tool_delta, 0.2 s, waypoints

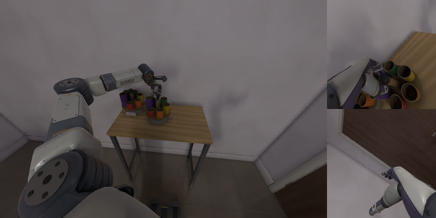R 502 176 123, 22 -11 97, 97 -5 -22, 96, tips 15 -12 123, 21 106 124, 4 106 125, -13 107 122, -28 104 102. L -45 389 674, -1 100 0, -36 0 -93, 35, tips 15 -22 125, 24 -71 125, 7 -72 126, -10 -40 64, -21 -39 58. Head 41 37. Camera 588, 0 60 80, 100 0 0

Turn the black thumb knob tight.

R500500500 L500499500500500450501t500500500i500500500m500500500r500499502l500500502
